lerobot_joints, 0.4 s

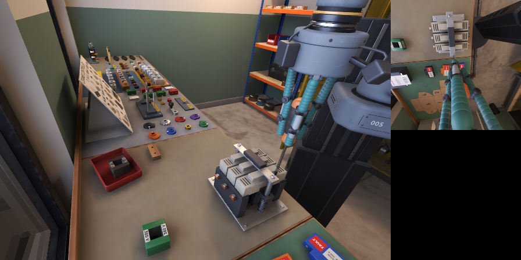R joints -16 80 12 115 -19 63 11, 336 -228 1127, -3 0 -100, -100 2 3, 28. Torso joints 884. Base. Camera 732 -283 1345, -78 -32 -54, -41 91 4
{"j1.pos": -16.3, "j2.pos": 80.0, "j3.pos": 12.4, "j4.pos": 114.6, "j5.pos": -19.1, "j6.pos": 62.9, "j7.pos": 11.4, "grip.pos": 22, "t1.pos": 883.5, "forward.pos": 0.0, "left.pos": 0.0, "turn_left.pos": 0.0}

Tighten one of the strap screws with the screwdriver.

{"j1.pos": -12.4, "j2.pos": 76.2, "j3.pos": 9.1, "j4.pos": 119.0, "j5.pos": -17.8, "j6.pos": 59.6, "j7.pos": -43.5, "grip.pos": 15, "t1.pos": 883.5, "forward.pos": -0.1, "left.pos": 0.0, "turn_left.pos": 0.0}
